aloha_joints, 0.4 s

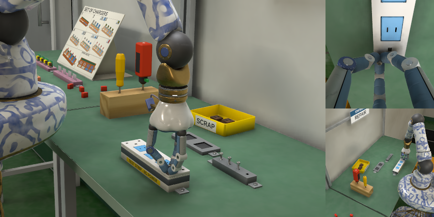R joints 73 39 -9 112 12 30 -36, 134 -421 54, 0 1 -100, 58 -82 -1, 0, tips 0 -8 145, 7 4 146, -7 4 146. Torso joints 589. Base. Camera -674 -937 467, 80 53 -28, 56 -83 3
[1.265, 0.684, -0.164, 1.951, 0.210, 0.531, -0.622, 0.00, 0.000, -0.008, 0.145, 0.007, 0.004, 0.146, -0.007, 0.004, 0.146, 0.589, 0.000, 0.000, 0.000]

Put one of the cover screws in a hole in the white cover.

[1.265, 0.685, -0.164, 1.951, 0.210, 0.531, -0.622, 0.06, 0.000, -0.013, 0.146, 0.012, 0.007, 0.146, -0.013, 0.006, 0.146, 0.589, 0.000, 0.000, 0.000]
